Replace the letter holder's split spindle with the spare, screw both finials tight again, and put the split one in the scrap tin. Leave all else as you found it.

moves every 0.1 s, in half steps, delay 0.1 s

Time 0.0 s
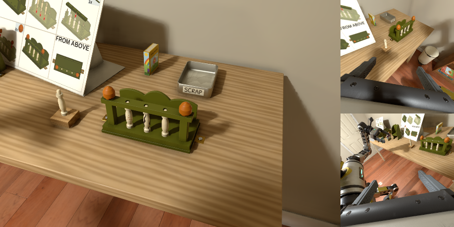C539 R487560265440547565578515561110e524601203 L399573353573563527527509404110e313594330

hold
B504500500
B514500499
B528500498
B542500497
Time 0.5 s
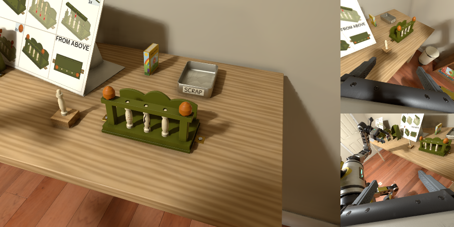C539 R489560268440547565578515561110e525601205 L401573356573563527527509404110e315594332

B552500496
B559500496
B562500496
B561499496
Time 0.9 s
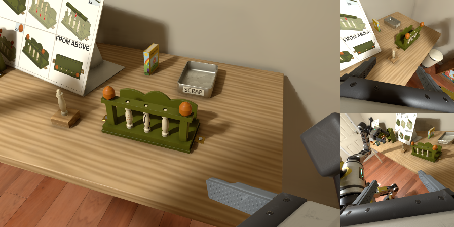C539 R500560287441547566579515560110e535601222 L413573376574563526526509404110e326594351

B557499496
B550500496
B540500497
B527500498
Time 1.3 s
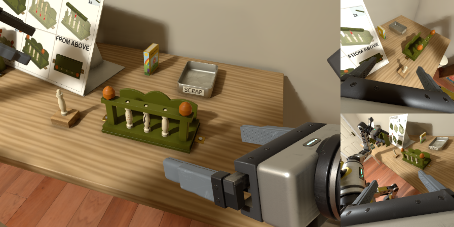C539 R513560309442547566579515559110e549601245 L427573399574563524524509403110e341594377

B513500499
hold
hold
hold
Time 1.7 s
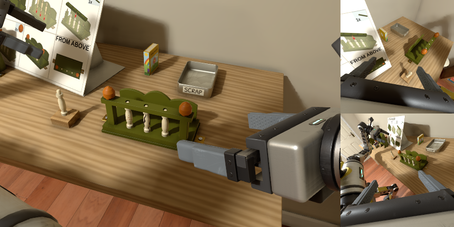C539 R515560311442547566579515559110e550601248 L429573401574563524524509403110e343594381

hold
hold
R496506516494498510460 L509500495510510508460
R492514536488496523460 L519498491521522517460
R488522555480494537460 L530498485534538527460
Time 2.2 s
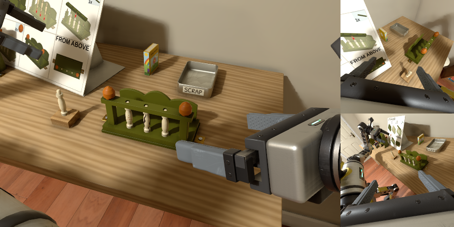C539 R514560312440547565579518559110e550601247 L430573401573564524521512403109e344594381

R484522569474492546469 L537498479544550536473
R483518575469492548500e509490525 L542496477546558539500e562454539
R485514572462498543500e513486540 L542496477545560538500e549440529
R489512558449510528500e517468542 L541496476543562538500e541434522
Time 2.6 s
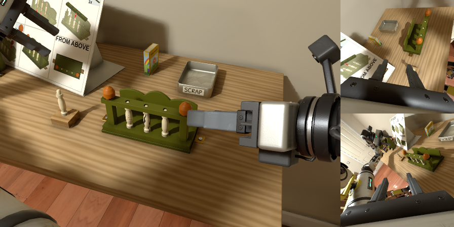C539 R511565326424537554565551556050e551600250 L437572397564574520482540410051e356587389

R494510545438524513500e519454543 L541496476541566537500e541428517
R499508539430532505500 L541494474537568535500e546430510
R499508539429536503500 L543496475533570535500e544434508
R499508539432540502500 L542496477529572534500e545430502
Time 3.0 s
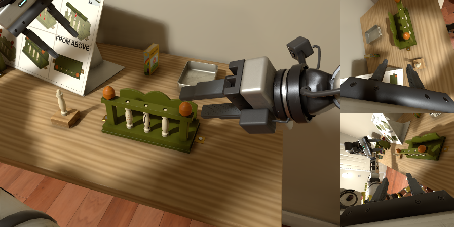C539 R509567337425548546561577519050e555592261 L446571392550585517433551446051e365572393

R499506539435544501500 L541496476527574533500e547430496
R499504539437546500500 L541494476524576532500e552438494
R499502539440550499500 L541494476522576531500e557440489
R500502537443554496500 L541494476518578529500e556442485
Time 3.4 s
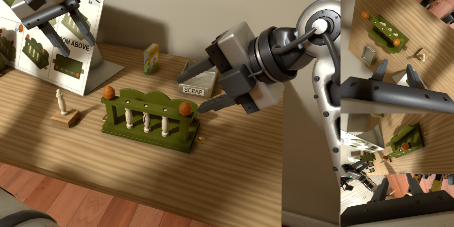C539 R509569345438569538558572462050e556582275 L455570387535593511406535500051e376558393

R500500537447556493500 L541494474514578528500e558444481
R499500539449558492500e482440553 L541496476511580526500e558448476
R499500539452560491500e480428543 L537500479508582527500e557454474
R502498538455562488500e475420533 L527508481504582526500e555468478
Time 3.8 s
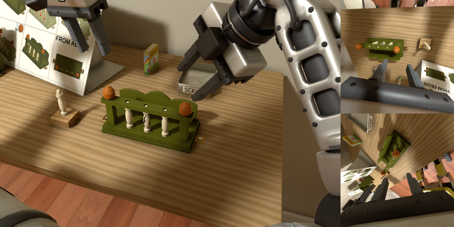C539 R509569353455585528535545418050e553571288 L464569381519598506418513556051e389546389

R502498536458564487500e468416530 L520518484501578522500e545478482
R501502533463566484500e463418526 L509526493499568519500e532494490
R503506529467568482500e459422524 L503524497498552514500
R503512523470570479500e457430521 L501516498499530508500
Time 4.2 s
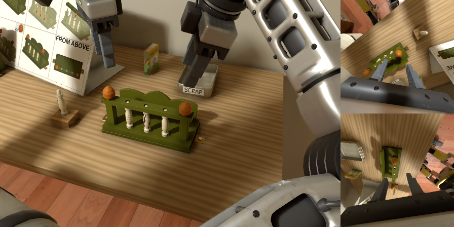C539 R509569361475596515494514401050e546553295 L468573378503600501460501592051e399541385

R503520514474568478500e455432514
R504524506481558479500e459440504
R506522500486546481500e467452501
R504516500491526490500e480472500 L500500500
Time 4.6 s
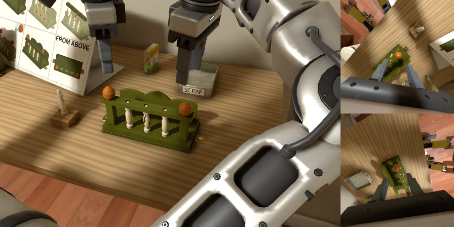C539 R510573364495600503449500414050e537539298 L469575378500600500472500596051e401542385

hold
hold
hold
hold
hold
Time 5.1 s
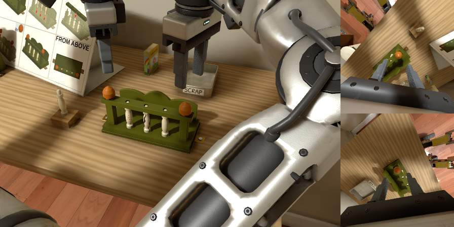C539 R510575364500600500439500421050e534535298 L469575378500600500472500596051e400542385

hold
hold
hold
R498500499
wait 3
R500518500500502500494 L500520500500500500493
R499538502 L497538501
R499550502500504500500 L498550504500498500500
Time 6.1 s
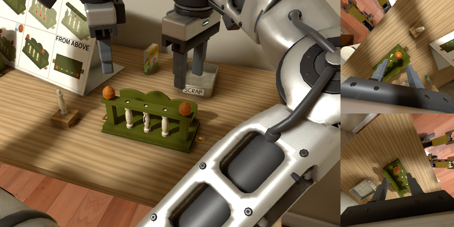C539 R510576364500600500439500421046e535536298 L469576378500600500472500596049e400542385

R497552501 L498552504
R497552501 L497554501500498500500
R499552502500502500500 L497552503500498500500
R499548502500504500500 L498548504
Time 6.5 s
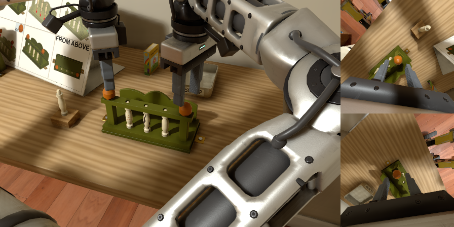C539 R510587365500600500438500422044e537540298 L468587379500600500471500596044e398548388

R499542502 L499542502500498500500
R499524502 L498524499
R500508500 L500508500
hold
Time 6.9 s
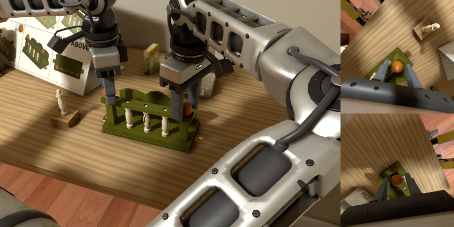C539 R509595365500600500436500423044e539543299 L468596379500600500470500595044e398552390

R500500500
R500500500500500500460 L500500500500500500460
R500500500500500500460 L500500500500500500460
R500500500500500500464 L500500500500500500471
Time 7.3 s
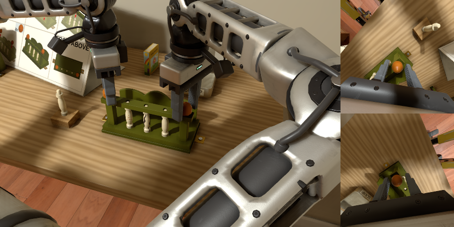C539 R509595365500600500436500423036e539543299 L468596379500600500470500595030e398552390

hold
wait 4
L500500500500450500500e498486495
L500500500500402500500
L500500500500382500500
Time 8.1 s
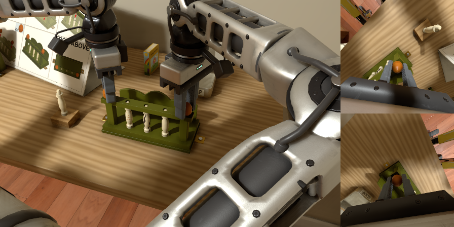C539 R509596365500600500436500423026e539543299 L468596379500600500457500590026e397551390

L500500500500380500500e496476490
L501500498500378500500
L501500498500378500500
L501500498500380500500e497474488
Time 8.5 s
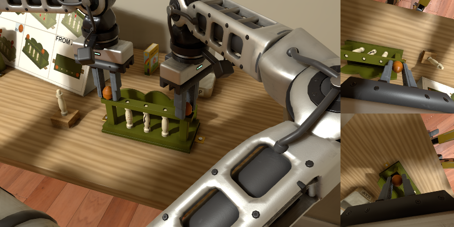C539 R509596365500600500436500423026e539543299 L468596379500600500403500524026e396546388

L501500498500380500500
L501500498502380501500
L501500498502380501500e501472483
L503500499500380500500
